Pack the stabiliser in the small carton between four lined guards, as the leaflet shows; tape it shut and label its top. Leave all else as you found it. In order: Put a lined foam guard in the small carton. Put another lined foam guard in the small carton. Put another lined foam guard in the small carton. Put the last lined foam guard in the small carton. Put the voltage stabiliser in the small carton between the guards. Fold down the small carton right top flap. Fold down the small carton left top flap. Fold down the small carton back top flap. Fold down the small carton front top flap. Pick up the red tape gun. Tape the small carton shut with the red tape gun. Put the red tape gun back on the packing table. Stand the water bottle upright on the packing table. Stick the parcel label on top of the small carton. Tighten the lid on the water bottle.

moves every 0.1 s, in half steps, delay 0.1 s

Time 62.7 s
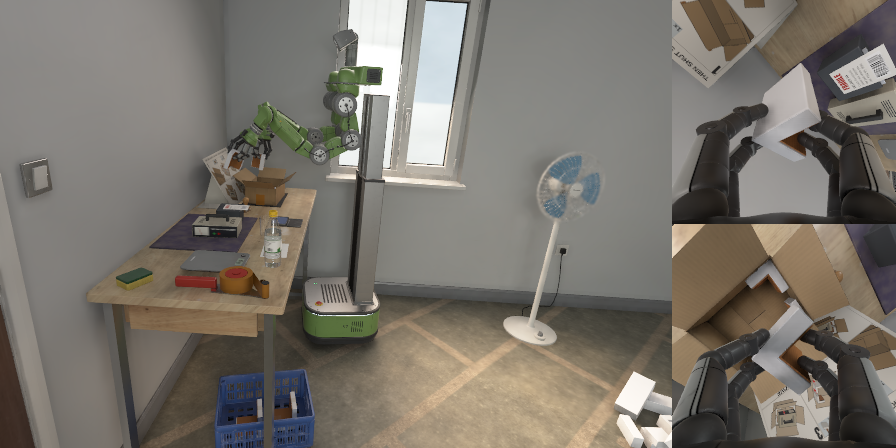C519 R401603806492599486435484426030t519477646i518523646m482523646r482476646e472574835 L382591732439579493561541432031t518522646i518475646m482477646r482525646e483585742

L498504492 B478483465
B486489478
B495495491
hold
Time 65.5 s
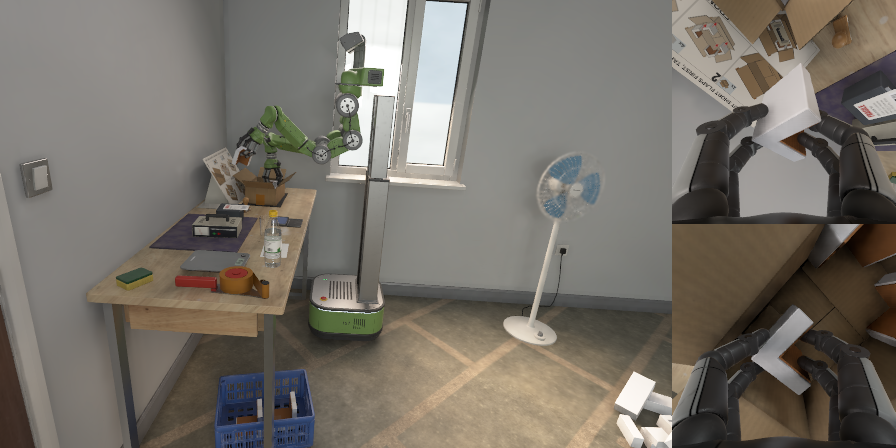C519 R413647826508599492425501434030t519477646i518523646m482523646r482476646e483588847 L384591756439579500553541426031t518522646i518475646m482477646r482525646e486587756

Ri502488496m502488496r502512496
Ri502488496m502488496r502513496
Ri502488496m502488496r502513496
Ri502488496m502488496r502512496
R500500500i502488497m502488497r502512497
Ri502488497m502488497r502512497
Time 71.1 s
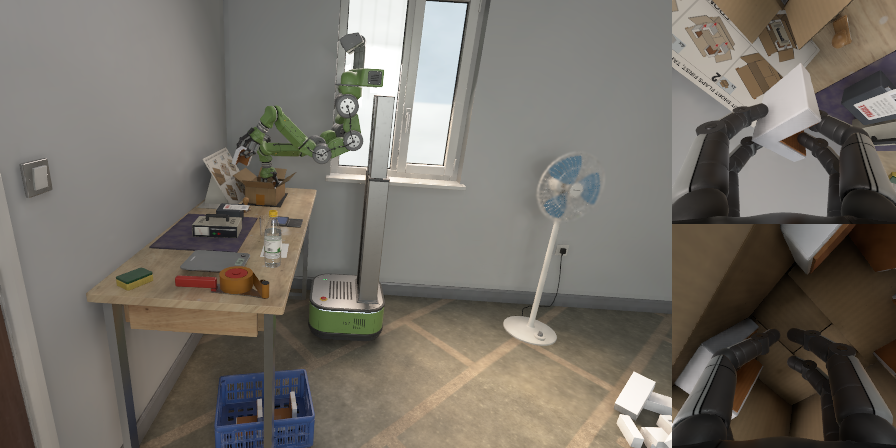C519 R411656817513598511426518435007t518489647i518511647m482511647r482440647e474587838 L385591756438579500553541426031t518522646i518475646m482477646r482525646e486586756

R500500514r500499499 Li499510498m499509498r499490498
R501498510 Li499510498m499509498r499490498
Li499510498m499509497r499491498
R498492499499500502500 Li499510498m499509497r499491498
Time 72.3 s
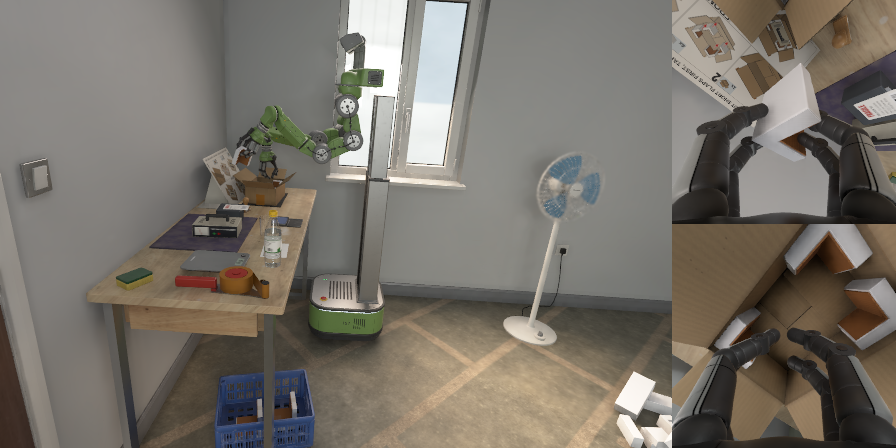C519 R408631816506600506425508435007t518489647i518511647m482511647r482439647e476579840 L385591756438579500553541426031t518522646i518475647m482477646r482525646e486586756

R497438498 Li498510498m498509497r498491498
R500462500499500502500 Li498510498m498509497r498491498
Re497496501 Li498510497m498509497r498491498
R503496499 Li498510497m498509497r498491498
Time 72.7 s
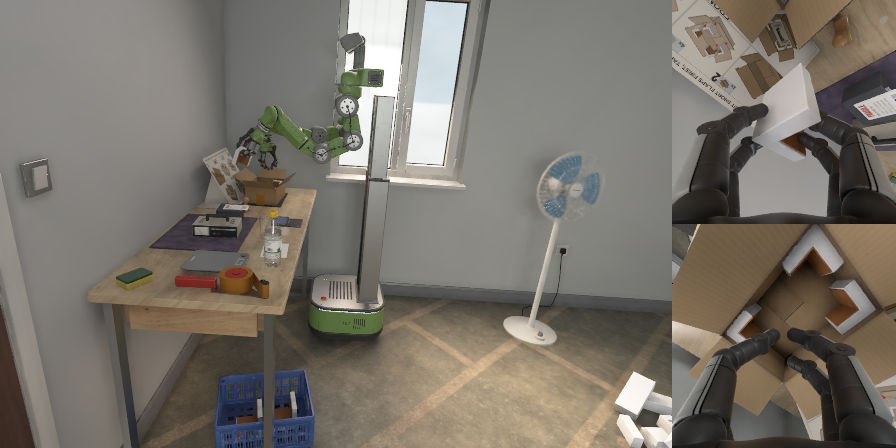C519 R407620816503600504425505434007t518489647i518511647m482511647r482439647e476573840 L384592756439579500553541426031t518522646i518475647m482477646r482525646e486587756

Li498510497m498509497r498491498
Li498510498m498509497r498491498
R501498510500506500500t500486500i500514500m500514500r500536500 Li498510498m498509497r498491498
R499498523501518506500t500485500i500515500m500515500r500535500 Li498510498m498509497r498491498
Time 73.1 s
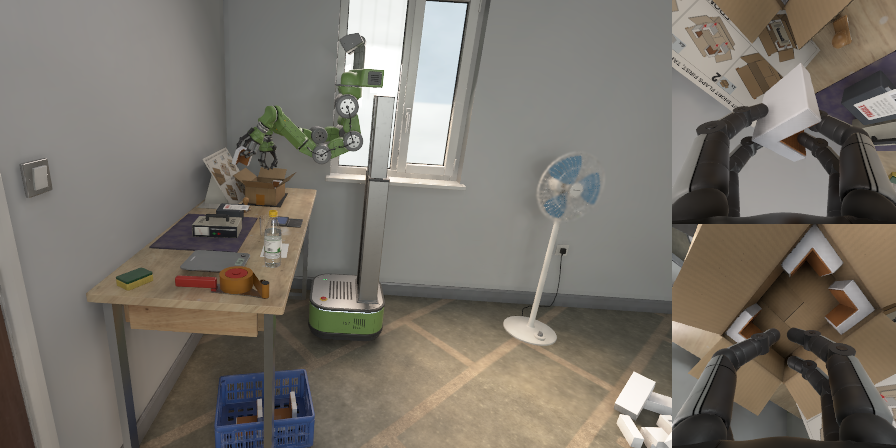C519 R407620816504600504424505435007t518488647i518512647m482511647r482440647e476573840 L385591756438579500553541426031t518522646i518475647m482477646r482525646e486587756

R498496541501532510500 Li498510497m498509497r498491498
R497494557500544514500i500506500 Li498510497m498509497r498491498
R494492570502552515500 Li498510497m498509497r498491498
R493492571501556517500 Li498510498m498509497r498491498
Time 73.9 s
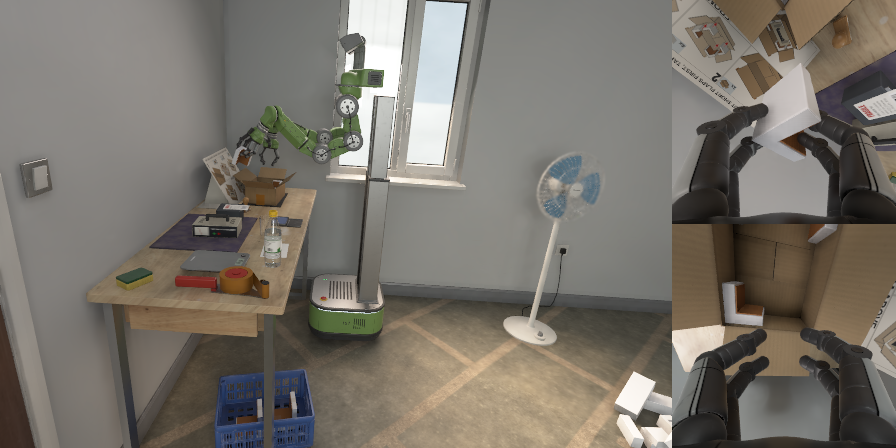C519 R403618840486599506401486496036t518474647i518526647m482526647r482474647e485577849 L385591756439579500553541426031t518522646i518475647m482477646r482525646e486587756

R494494570493554519500 L518510561494498491500i498510497m498509497r498491498
R493492571493554519500 L523516590490498489500i498510498m498509497r498491498
R493492571490554520500 L528520610488498485500i498510498m498509497r498491498
R494494570489554521500 L530522621487496483500i498510498m498509497r498491498
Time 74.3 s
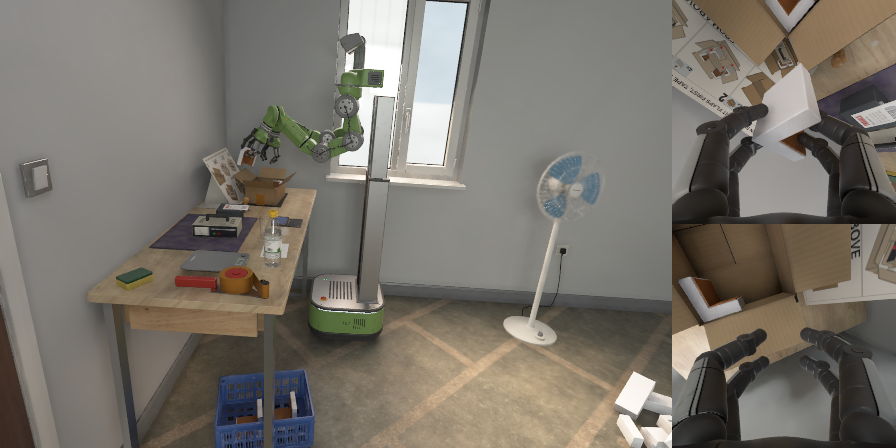C519 R401616855476597508410474536036t518474647i518526647m482526647r482474647e490579853 L388594771444583495556533424031t518522646i518475647m482477646r482525646e486586760

R494494570487554520500 L531522626487496483500t501493498i498512497m498511496r498489497
R493494567487554520500 L533522627487496483500t501492498i498513496m498512496r498488497
R493494564486552522500 L533522625487498483500t501491497i498514495m498514495r498486496
R493494567484552521500 L531524626487498483500i498514495m498513495r498487496
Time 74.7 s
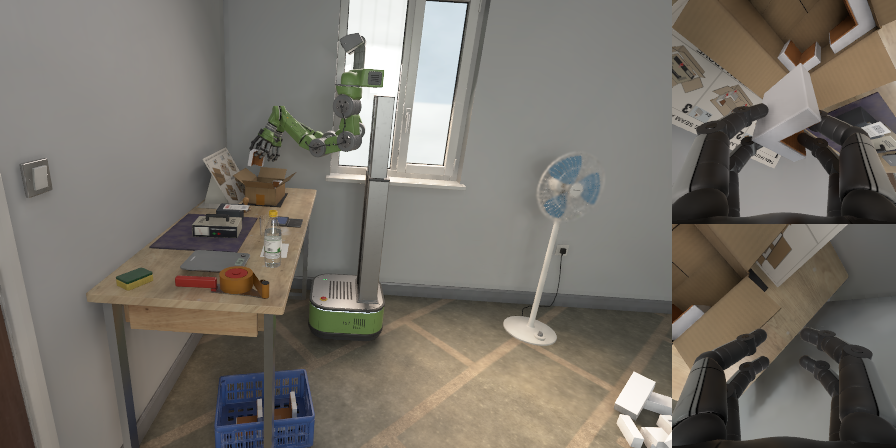C519 R399615869465593510436468570036t518474647i518526647m482526647r482474647e494581856 L395600797455588485562518424031t518522646i518475647m482477646r482524646e483581772

R494492570482550522500 L530522621487498483500i498514496m498513495r498487496
R493492567482548522500 L530520609491498485500i498514496m498513495r498487496
R495494556485542519500 L524516589493498489500i498514496m498513495r498487496
R498494541489532514500 L519512564495498492500i498514496m498513496r498487496
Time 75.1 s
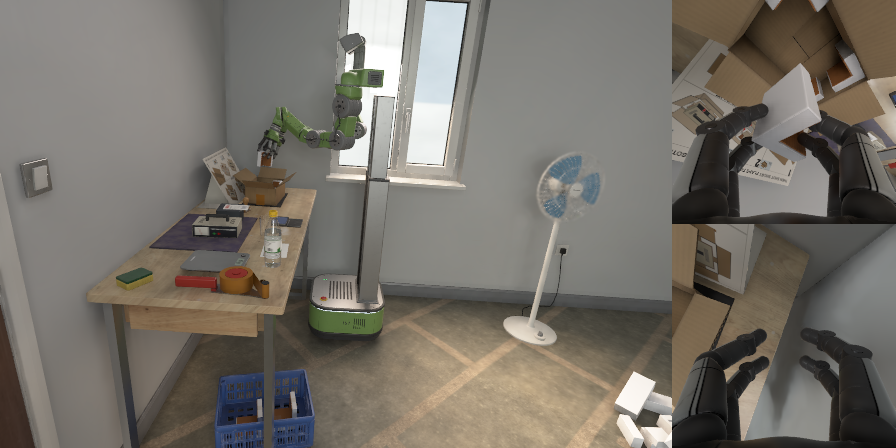C519 R397614884456589512470472591036t518474647i518526647m482526647r482474647e496582859 L401605821466591475565504424031t518522646i518475646m482478646r482524646e478573786

R499496523494518510500 L513506536498500496500i498514496m498513496r498487496
R500498507497508505500 L508502514499500497500t501493498i498512497m498511497r498489498
L503498499t501494498i498510497m498509497r498491498
Li498510497m498509497r498491498
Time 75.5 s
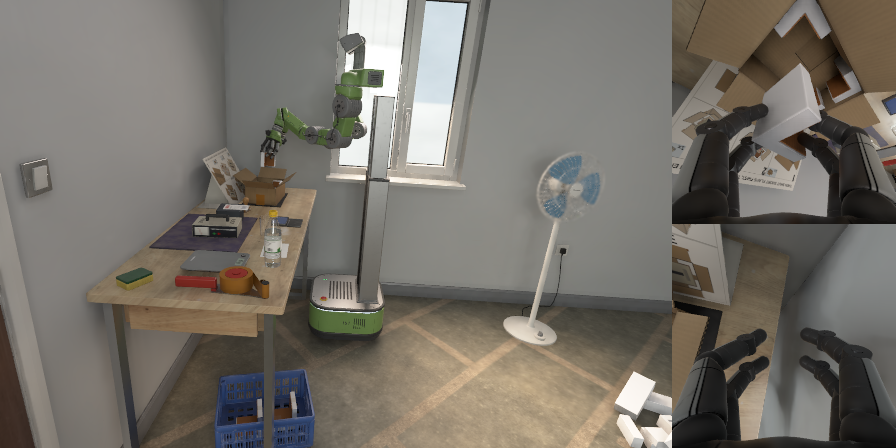C519 R396614889452587514483476595036t518474647i518526647m482526647r482474647e497583859 L403606829469591472566499425031t518522646i518475646m482477646r482525646e476568793

Li498510498m498509497r498491498
Li498510498m498509497r498491498
Li498510498m498509497r498491498
L501500498i498510498m498509498r498491498
Li498510497m498509497r498491498
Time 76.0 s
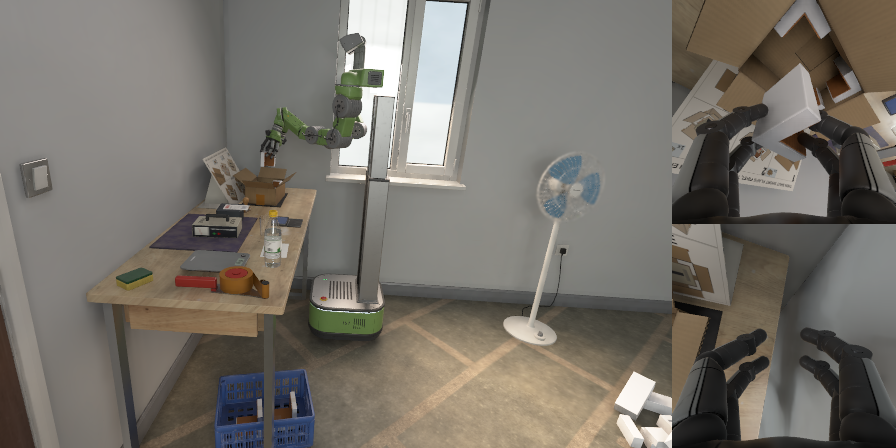C519 R396614889452587514483475595036t518474647i518526647m482526647r482474647e497583859 L403606828469591473566500424031t519522646i518475646m482477646r482525646e476568793

Li498510497m498509497r498491498
Li498510497m498509497r498491498
Li498510498m498509498r498490498
L500502496i498510498m498509498r498490498
L494522491i498510498m498509498r498491498
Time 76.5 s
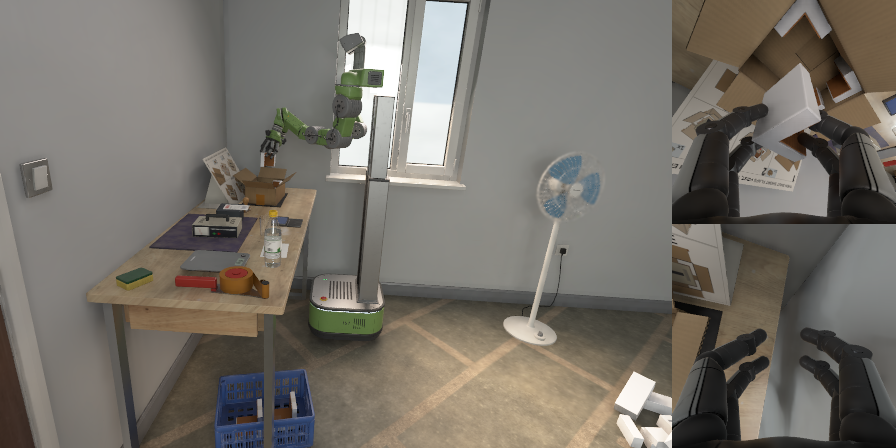C519 R396614889452587514483475595036t518474647i518526647m482526647r482474647e497583859 L403606828469591473566500424031t519522646i518475646m482477646r482524646e476568793

L486544484i498510497m498509497r498491498
L480570480i498510497m498509497r498491498
L478586479502502501500i498510498m498509497r498491498
L485596486t500493498i498512497m498511496r498489497
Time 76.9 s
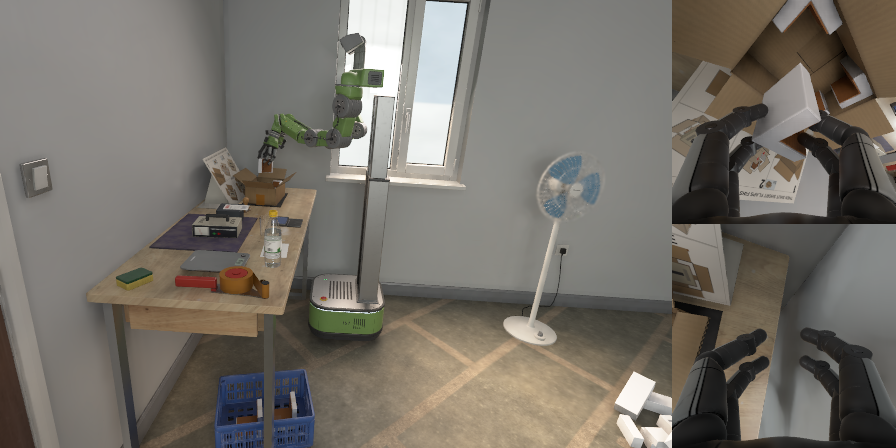C519 R396614889452587514483475595036t518474647i518526647m482526647r482474647e497583859 L399617826470591473566499425031t519522646i518475646m482477646r482525646e475572792

L495598492t500492498i498513497m498512496r498488497
L502592497t500491497i498515496m498513495r498487496
L504582498i498515496m498513496r498486496
L503564499i498514496m498513495r498487496
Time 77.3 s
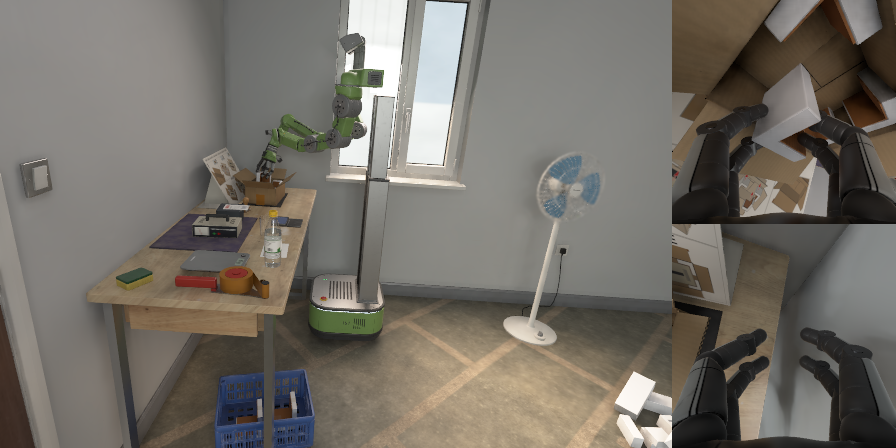C519 R396614889452587514483475595036t518474647i518526647m482526647r482474647e497583859 L398637824469591473565499424031t518522646i518475646m482478646r482524646e475579790

L503548499i498514496m498513496r498487497
L503536499i498514496m498513496r498487497
L503530499t501493498i498512497m498511497r498489498
L501516498t501494498i498510497m498509497r498491498
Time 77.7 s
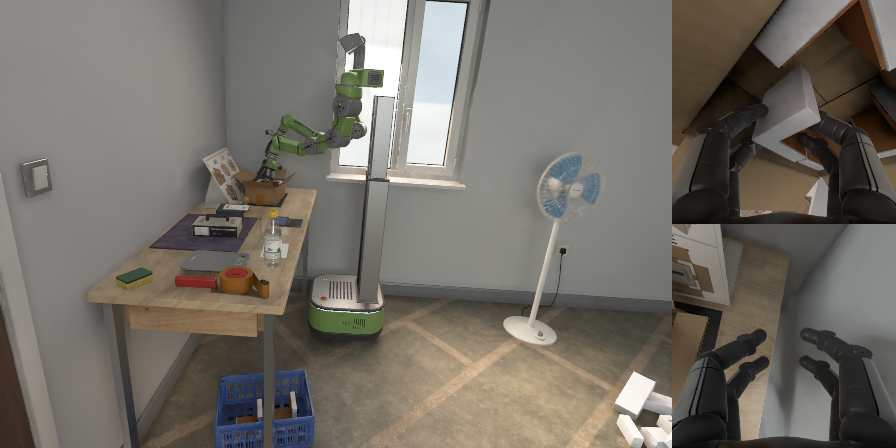C519 R396614889452587514483475595036t518474647i518526647m482526647r482474647e497583859 L398648824469591473565500424031t518521646i518475646m482478646r482524646e475582790

Li498510497m498509497r498491498
Re497498501 Li498510497m498509497r498491498e500508500
L503498499i498510497m498509497r498491497
Li498510497m498509497r498491497
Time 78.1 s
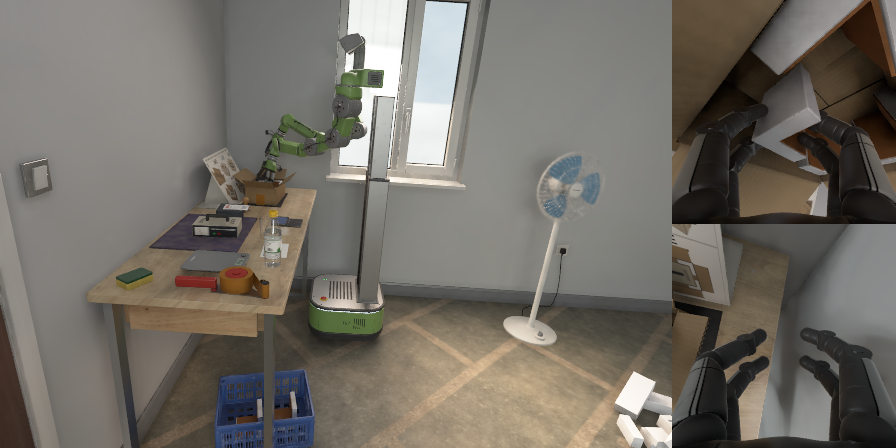C519 R396614889452587514483475595036t518474647i518526647m482526647r482474647e497582859 L398649824469591473565500424031t518522646i518475646m482477646r482524646e475583790

Lt501495499i499508498m499507498r499493498
Lt500498500i500503500m500502500r500498500
Lt500501500i500499500m500499500r500500501
L504496498t500501500i500499500m500499500r500501501
L504492498t500502500i500498500m500498500r500502500
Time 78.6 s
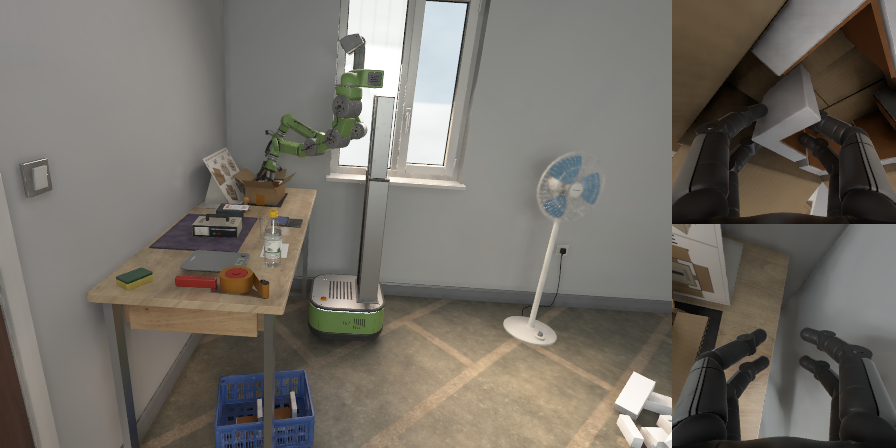C519 R396614889452587514483475595036t518474647i518526647m482526647r482474647e497582859 L398649824469591474565500424033t518522647i518474647m482477647r482525647e475584790

L503476499t500502500i500498500m500498500r500503500
L502458497t500506500i500495500m500495500r500505500
L505448492502500497500t500506500i500495500m500495500r500505500
L510452480507500493500i500497500r500502500
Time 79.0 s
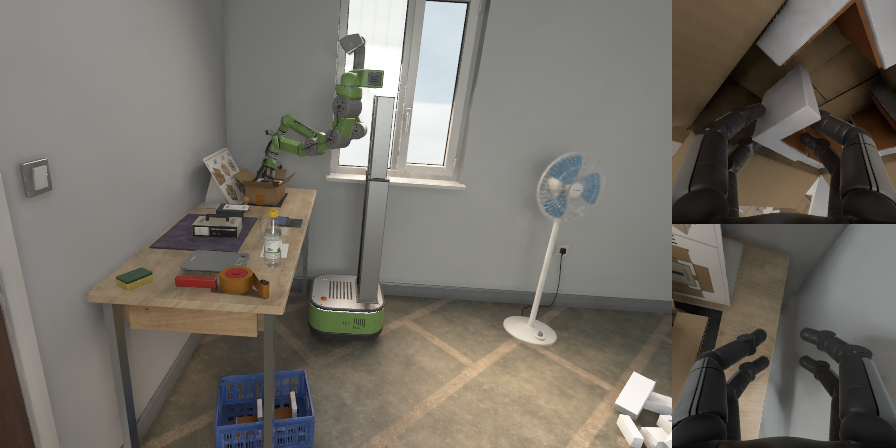C519 R396614889452587514483475595036t518474647i518526647m482526647r482474647e497582859 L398643824469591474565500424041t518527647i518470647m482472647r482529647e476583789

L518468460518500483500i500501500
L527486439524500473500
R502496497 L530494429528500470500
L528494433528500470500
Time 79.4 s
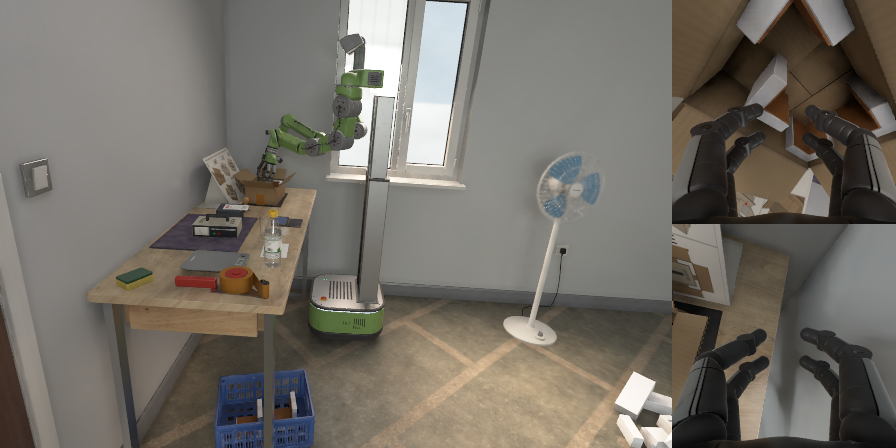C519 R396614889452587514483475595036t518474647i518526647m482526647r482474647e497582859 L402638818479597484565502424045t518530647i518469647m482470647r482531647e477583782

L524496444523500474500
L517498461516500482500
L511500479509500489500
hold
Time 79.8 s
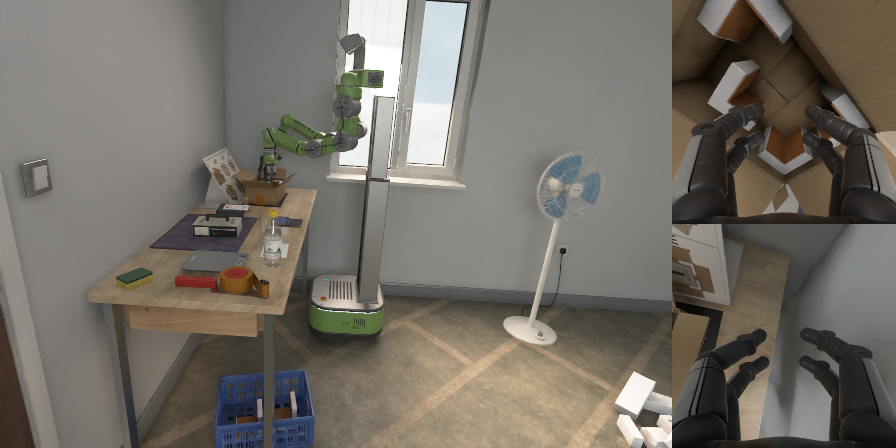C519 R396614888452587514483475595036t518474647i518526647m482526647r482474647e497582859 L407637806496600502565504424044t518530647i518470647m482470647r482531647e479583772

hold
hold
Lt500494500i500495500m500504500r500496500
Lt500497502i500494501m500502501r500498501
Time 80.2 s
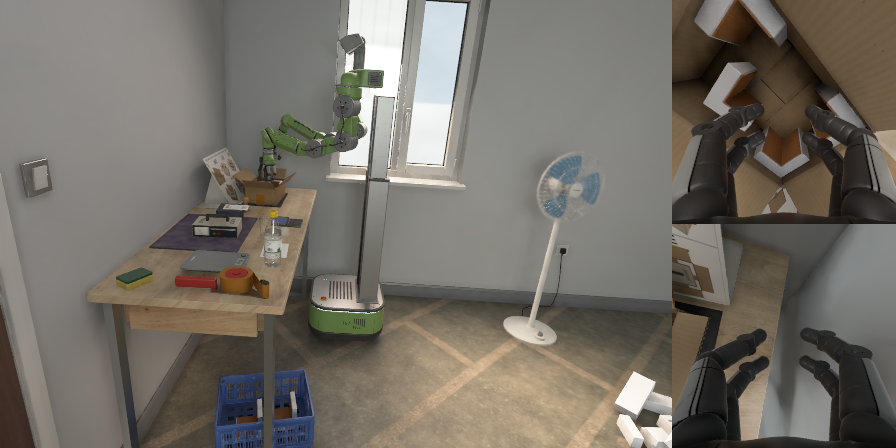C519 R396614889452587514483475595036t518474647i518526647m482526647r482474647e497582859 L407637806498600503565504424044t518530647i518470647m482470647r482531647e479583772

Lt500497501i500494501m500502501r500498501
Lt500495501i500494501m500502501r500498501
Lt500493500i500494501
Lt500493499i500494500m500503500r500497500
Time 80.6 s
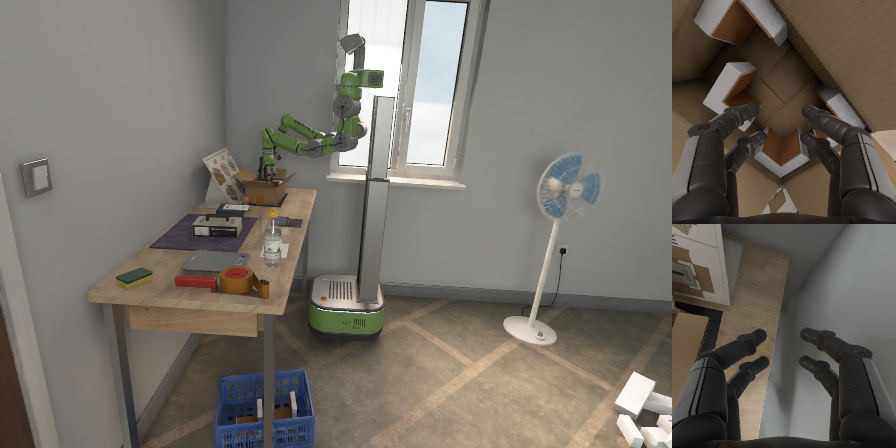C519 R396614889452587514483475595036t518474647i518526647m482526647r482474647e497582859 L407637806498600502565503424046t518526648i518464648m482472648r482528648e479583772

Lt500493499i500494500m500503500r500497500
Lt500493499i500494500m500503500r500497500
Lt500494499i500494500m500503500r500497500
Lt500495499i500494500m500503500r500496500
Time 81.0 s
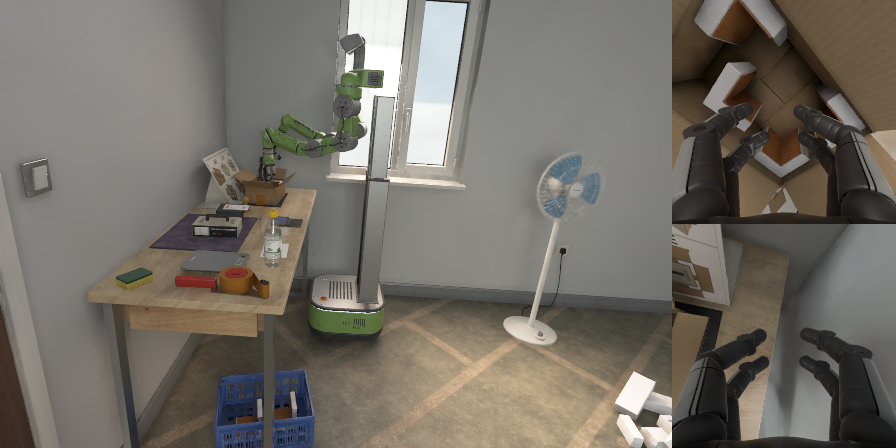C519 R396614889452587514483475595036t518474647i518526647m482526647r482474647e497582859 L407637806498600502565503424044t518516647i518457648m482475648r482525648e479583772

Li500494499m500503500
Li500494500m500503500r500496500
L501502498i500494499m500503500r500496500
L502524497502500501500i500494499m500504500r500496499
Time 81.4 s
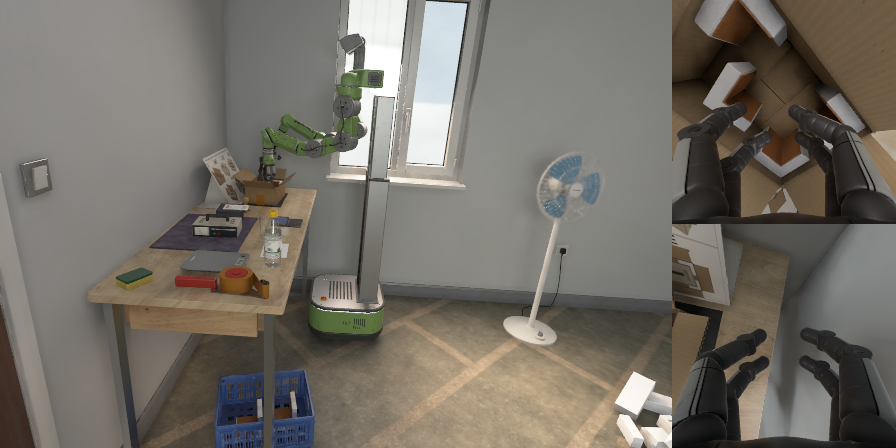C519 R396614889452587514483475595036t518474647i518526647m482526647r482474647e497582859 L407637806498600502565503424047t518512646i518449648m482479648r482520648e478583772

L502548497503500502500i500494499m500504500r500496499
L502566497i500494499m500504499r500496499
L500568500502500504500m500504499
L496556510504500505500i500497500m500504499r500496500
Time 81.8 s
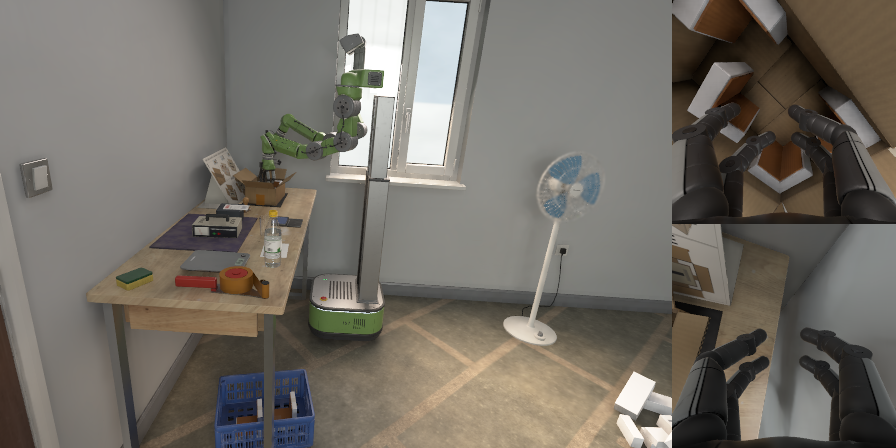C519 R396614889452587514483475595036t518474647i518526647m482526647r482474647e497582859 L407646806497600504565505424053t518511646i518443647m482483648r482516647e479586772

L492538521506500506500i500498500m500504500
L485520531507500507500r500497500
L484510537509500508500m500502500
L481502538509500508500
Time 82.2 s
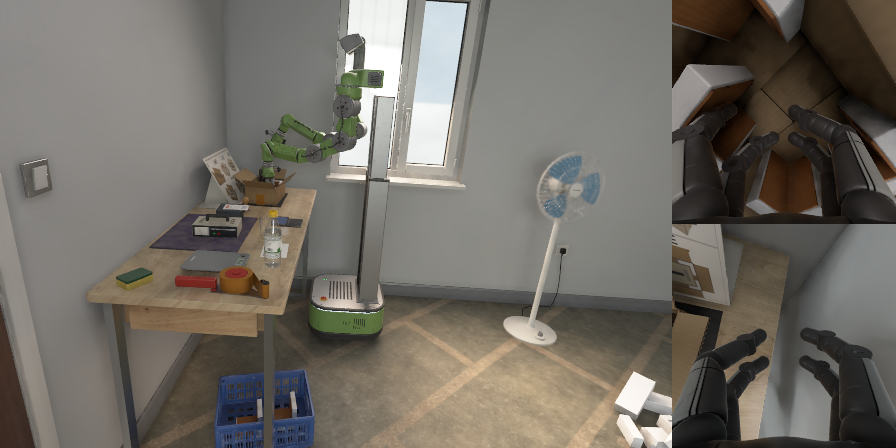C519 R396614889452587514483475595036t518474647i518526647m482526647r482474647e497582859 L404655811493599508565510424056t518511646i518440647m482488647r482512647e478589773

L482502536509500508500
L481502526506500506500
L483500515
L491500511
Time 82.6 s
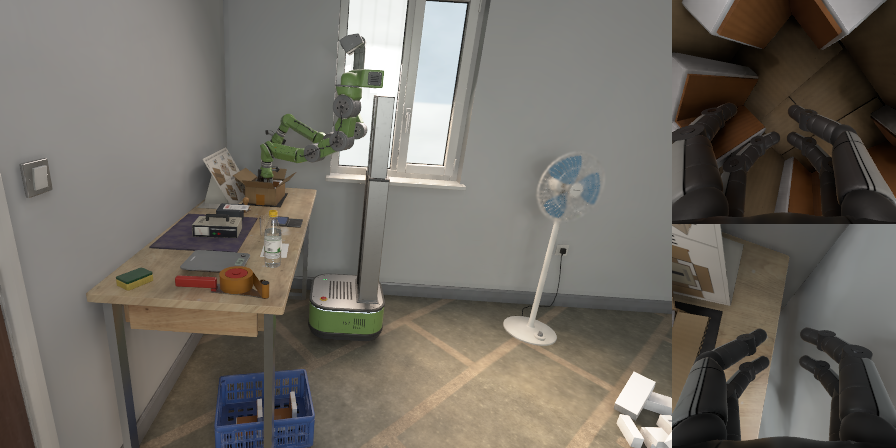C519 R396614889452587514483475595036t518474647i518526647m482526647r482474647e497582859 L400656817489599512564516425056t518511646i518440647m482488647r482512647e476589775

L500498512502500501500
L505498510i500499500
L505498510
hold
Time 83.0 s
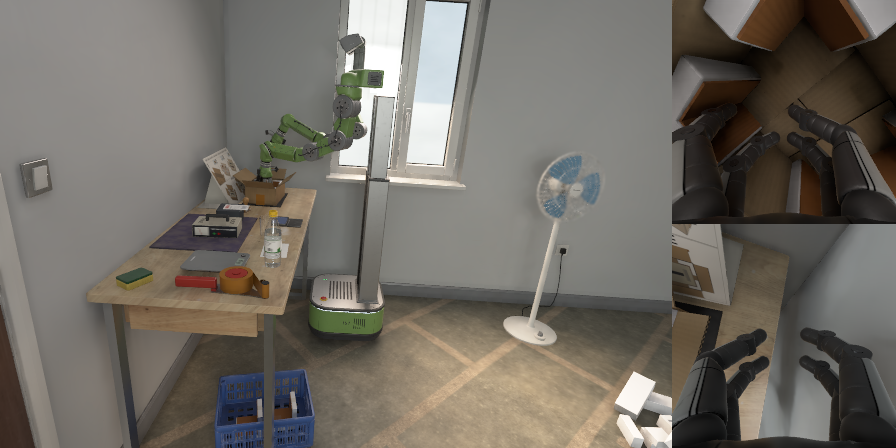C519 R396614889452587514483475595036t518474647i518526647m482526647r482474647e497582859 L399656820489599513564517425056t518511646i518440647m482488647r482512647e475588776

L503496499
L509488489m500501499
L515474481498500499500m500501500
L513446482495500497500
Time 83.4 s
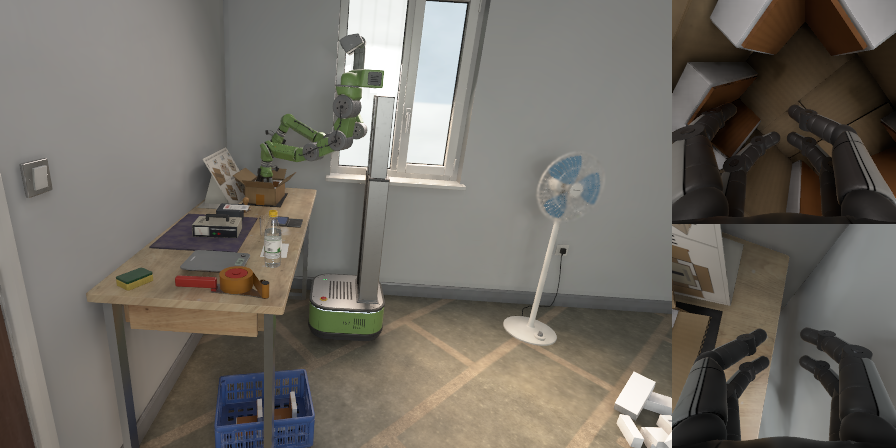C519 R396614889452587514483475595036t518474647i518526647m482526647r482474647e497582859 L400655820489599513564517425057t518511646i518439647m482489646r482512647e476588776

L509422489493500496500
L506408494494500494500
L505402496493500493500
L503402495493500493500
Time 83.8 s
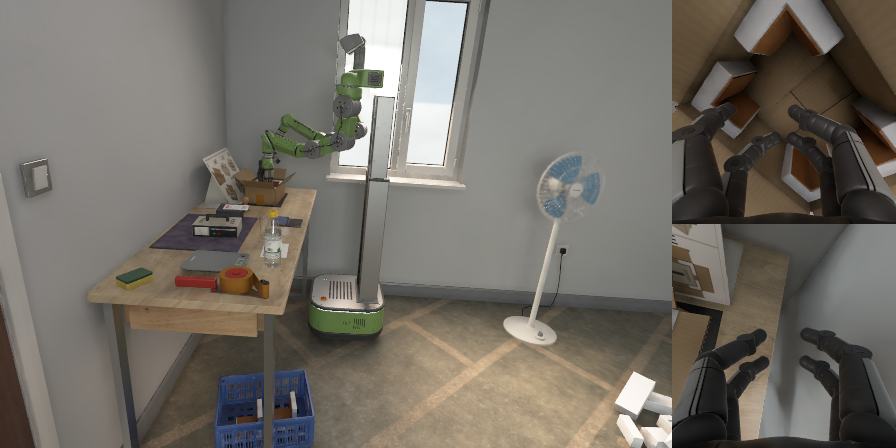C519 R396614889452587514483475595036t518474647i518526647m482526647r482474647e497582859 L402641818491599510564513425057t518511646i518439647m482489647r482512647e476584776

L506410494493500493500
L505428496494500494500
L505448496496500495500
L504472498
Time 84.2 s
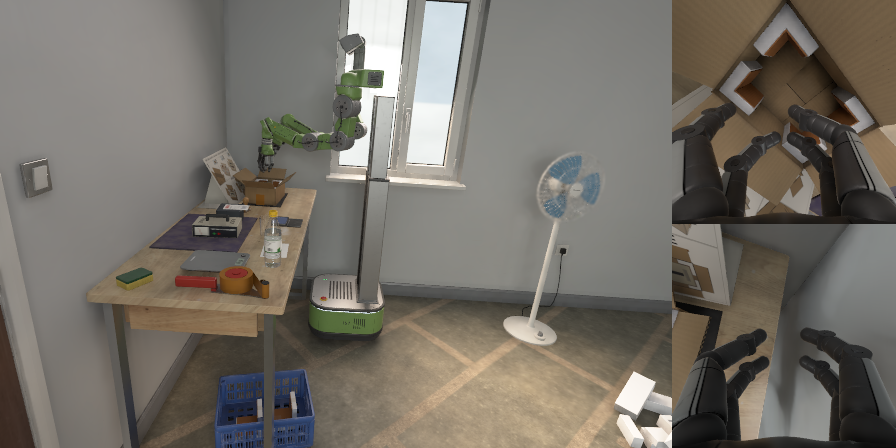C519 R396614889452587514483475595036t518474647i518526647m482526647r482474647e497582859 L403623817495600505565507424057t518511646i518439647m482489647r482512647e473574778

hold
L501498498
hold
Rt500503500i500497500m500497500r500504500 L502498494t500511500i500528502m500488500r500511500
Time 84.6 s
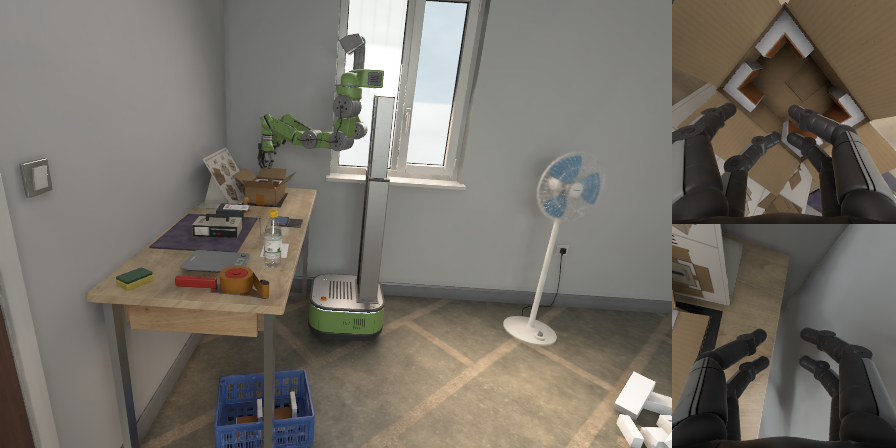C519 R396614889452587514483475595036t518474647i518526647m482526647r482474647e497582859 L403620817496600504565506424057t518511646i518439647m482489647r482512647e472572778

R503492499t500509500i500491500m500491500r500510500 L506494475497502501500t500515500i500535500m500485500r500514500
R503486499t500512500i500488500m500488500r500513500 L509490451495502504500
R503480499t500503499i500496499m500496499r500504499 L511484422494504506500e527518465
R504480498t500506498i500491497m500491497r500510497 L515482398491506506500e533520459
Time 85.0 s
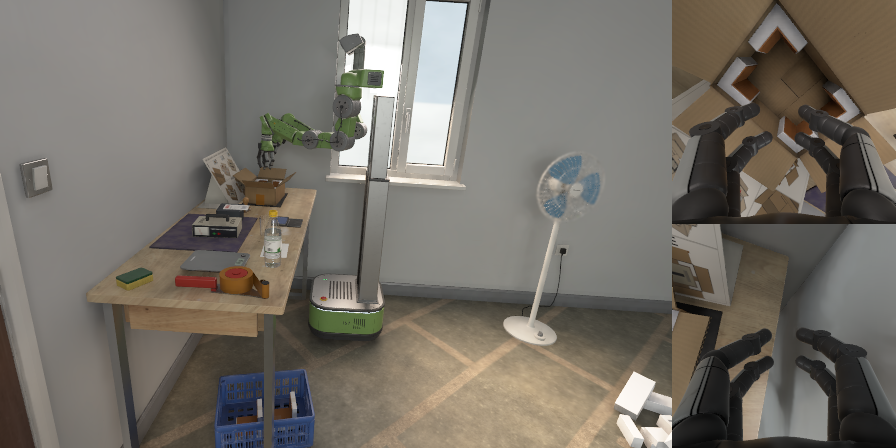C519 R396613889452587514483475595022t518482647i518519647m482519647r482481647e497582860 L403619812495600502564505423040t518525647i518469647m482477647r482523647e474573776

R502480497t500503500i500496500m500496500r500503500 L516482380490508508500e537520452
R501484498t500503500i500496500m500496500r500505499 L517482371490508508500e540518452
Rt500505498i500494498m500494498r500507497e494496501 L517488369487510509500e537522457
Rt500499500i500501500m500501500r500500501e497496501 L514490369486510508500e533524462
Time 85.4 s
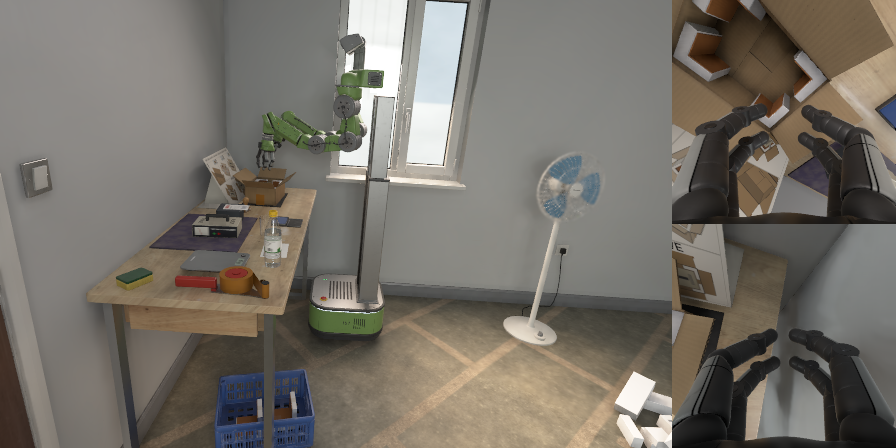C519 R396609889452587514483475595010t518486646i518513646m482513646r482488646e496580860 L407615785488599497559504419037t518526647i518474647m482474647r482525647e485578764

Rt500502499i500497499m500497499r500503499 L512494368486510508500
R503498499t500498502i500503502m500503502r500496502 L512494368486508508500
Rt500500501i500499500m500499500r500501499 L513496366486508508500
Rt500503499i500494498m500494498r500506498 L513498366486508508500
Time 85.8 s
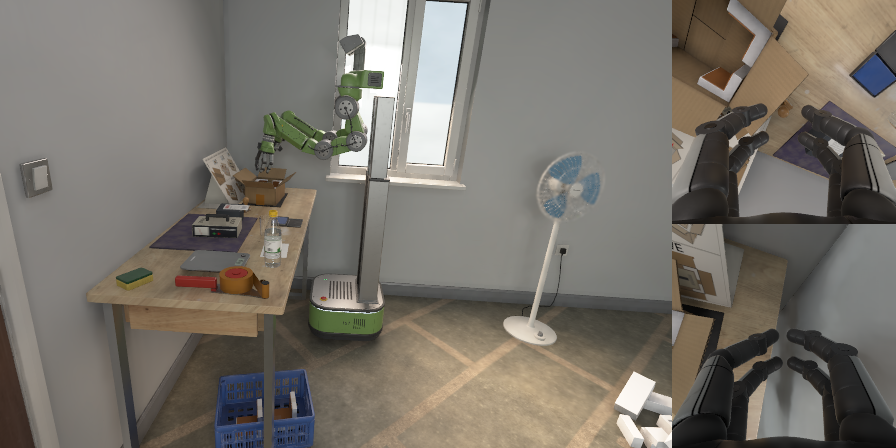C519 R396609889452587514483475595007t518488645i518511645m482511645r482490645e496580860 L408614761482598490554501416037t518526647i518474647m482474647r482526647e490582759

Rt500500501i500501501m500501501r500498501 L508500368486508508500
Rt500499501r500496502 L503500367486508508500
Rt500498501 L504502366486508508500
L512504365484508507500
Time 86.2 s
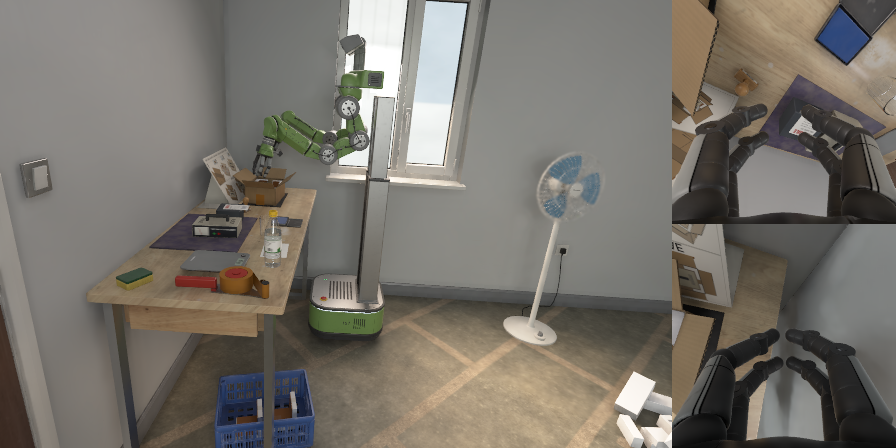C519 R396609889452587514483475595007t518488647i518511646m482511646r482490646e496580860 L410613734476596483548496412037t518526647i518474647m482474647r482526647e493587753

Rm500501500 L519504368483508508500
L526504370485508509500
L532510371485508509500
L532514374486508508500
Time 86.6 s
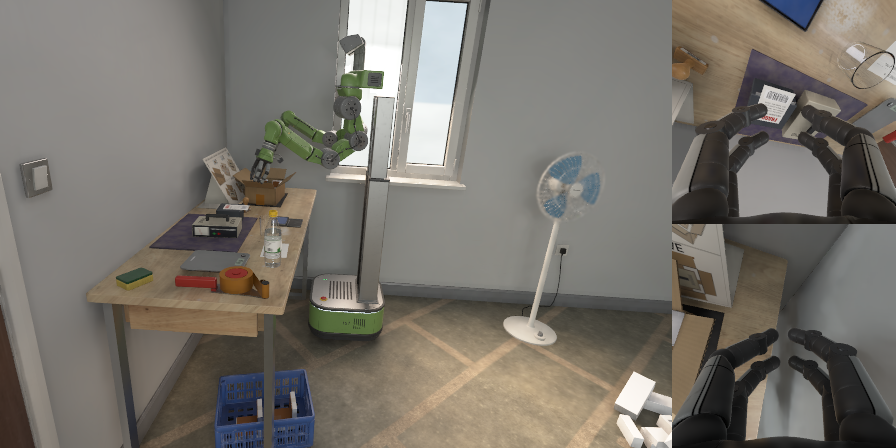C519 R396609889452587514483475595009t518487647i518512647m482513647r482487647e496580860 L413615702469592475543490410037t518526647i518474647m482474647r482526647e496593746

L530516384486508508500
L529516398487506506500
L523514422488504504500
L515508446491502504500
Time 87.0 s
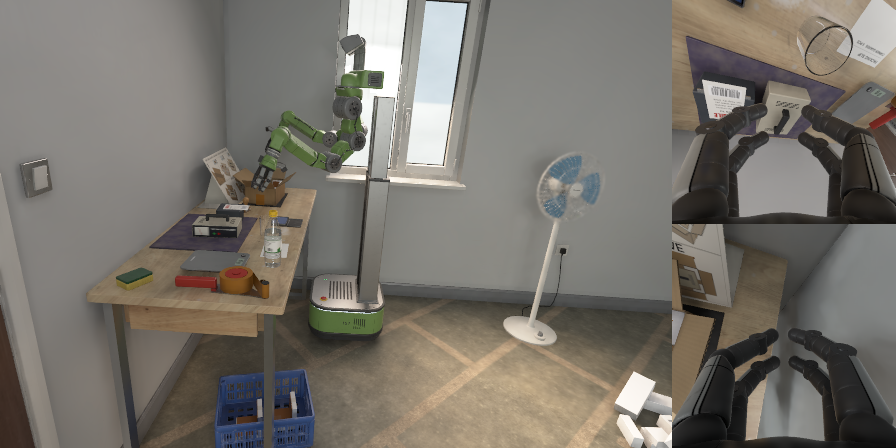C519 R396609889452587514483475595009t518487647i518512647m482513647r482487647e496580860 L419618679464588469538484409037t518526647i518474647m482474647r482526647e497595742

L511504471
hold
hold
hold
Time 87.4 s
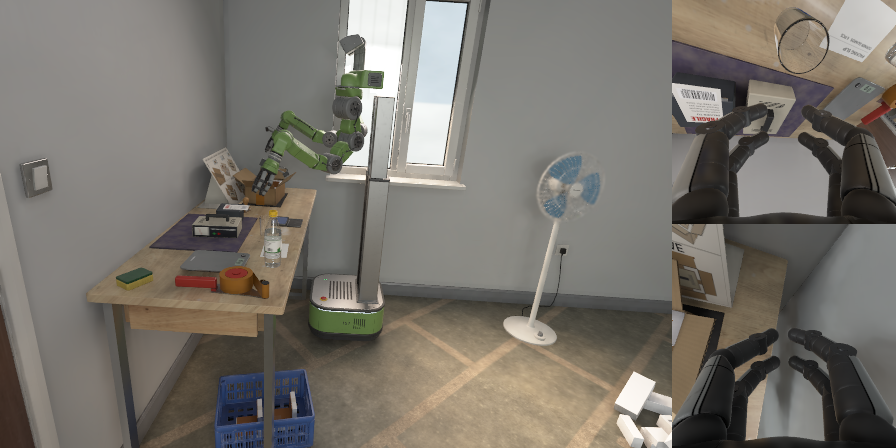C519 R396609889452587514483475595009t518487647i518512647m482513647r482487647e496580860 L421619674462587467538482409037t518526647i518474647m482474647r482526647e497596741

hold
L500498500
B499503497
B498513487
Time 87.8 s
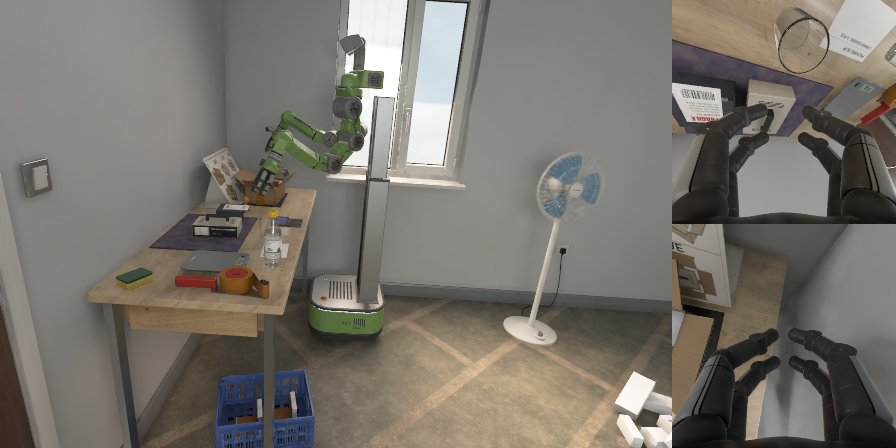C519 R396609889452587514483475595009t518487647i518512647m482513647r482487647e496580860 L420619674462587467538482409037t518526647i518474647m482474647r482526647e497596741

B497527473
B496540461
B495549453
B495554449
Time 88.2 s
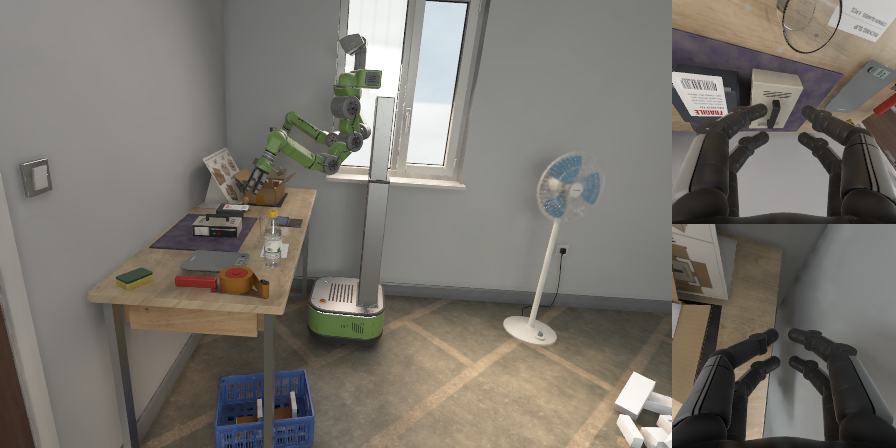C519 R405609889453587517491476597009t518487647i518512647m482513647r482487647e501580852 L411618673460586470530481406037t518526647i518474647m482474647r482526647e494596734

B495553448
B495548453
R499504509500500500500 B496539461
B497526474
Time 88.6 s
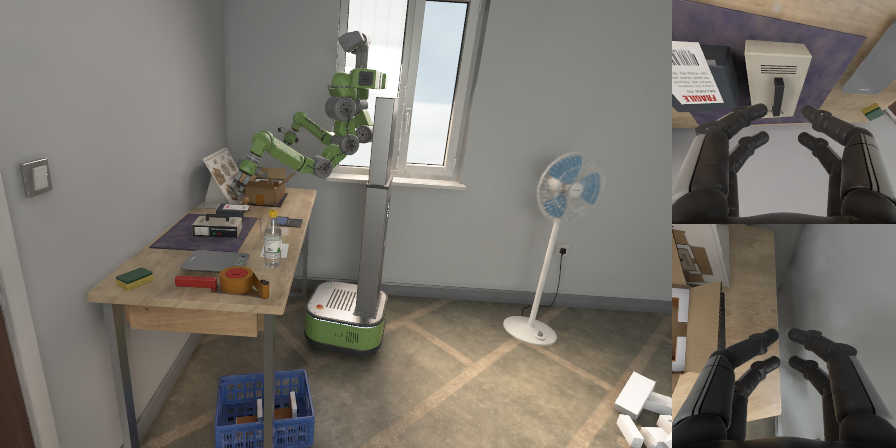C519 R420608883456587525505475597009t518487647i518512647m482513647r482487647e510580835 L394620668456587477516482403037t518526647i518474647m482474647r482526647e485596718

B499511488
hold
hold
hold
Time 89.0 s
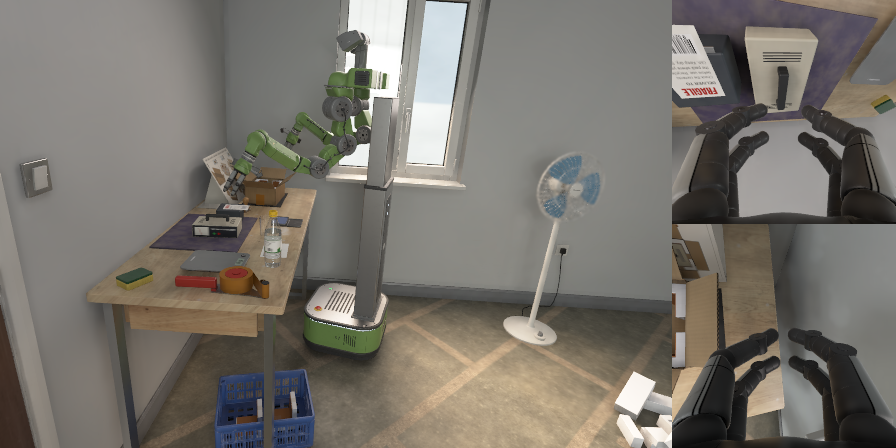C519 R423609884457587526508475596009t518487647i518512647m482513647r482487647e512580830 L390619670455587478513481403037t518526647i518474647m482474647r482526647e482596714

hold
hold
hold
R503498499
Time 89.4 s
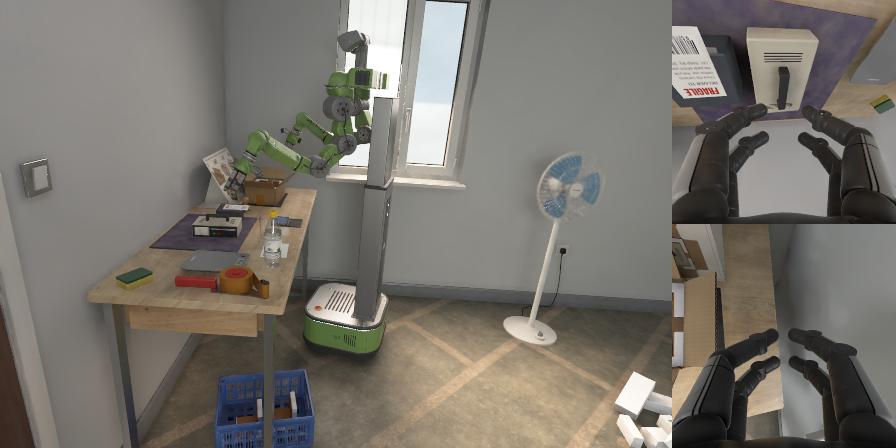C519 R423609883457587526508475596009t518487647i518512647m482513647r482487647e512580829 L391619669455587478513482403037t518526647i518474647m482474647r482526647e482596714

hold
hold
hold
L492508495505500492500
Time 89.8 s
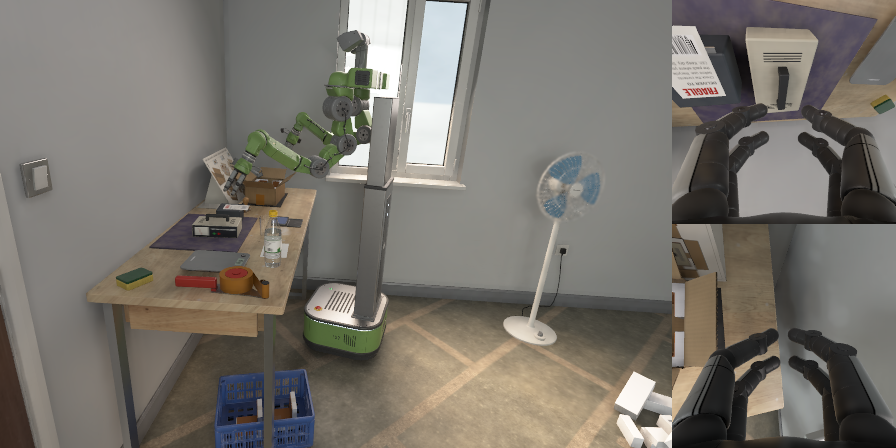C519 R423609884457587526508475596009t518487647i518512647m482513647r482487647e512580829 L390619670455587478513482403037t518526647i518474647m482474647r482526647e482596714

L479518489510500480500
L466528483516500467500
L456538479520500461500
L452540479521500456500
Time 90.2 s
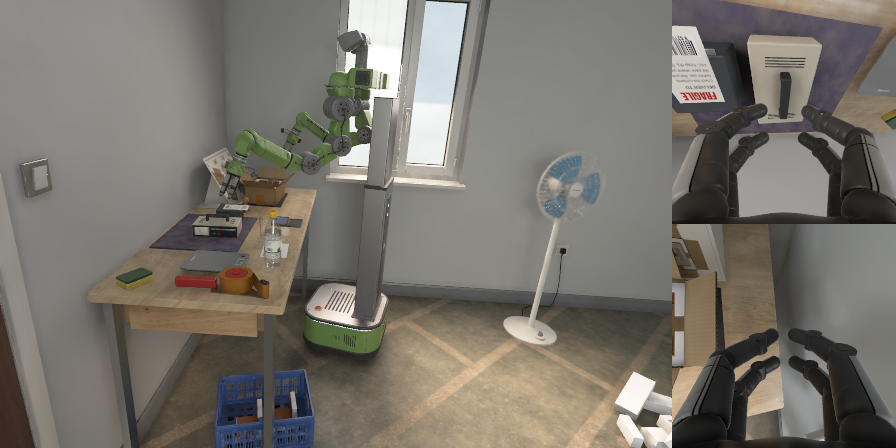C519 R423609883457587526508475596009t518487647i518512647m482513647r482487647e512580829 L384625667474596488510490401037t518526647i518474647m482474647r482526647e467588707

L456540479519502458500
L469542485516502467500
L482546491510500480500
L492546497505500492500
